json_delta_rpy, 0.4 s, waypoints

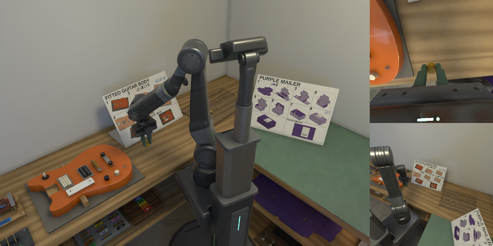R 290 218 977, 0 -1 -100, 25 -97 1, 20. Base. Camera -783 451 1869, 75 -31 -59, -40 -91 -4

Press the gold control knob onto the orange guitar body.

{"arm": {"position": {"x": -34.8, "y": 95.5, "z": -4.3}, "rotation": {"roll": 0.5, "pitch": 0.3, "yaw": 0.0}, "grip": 0.00}}
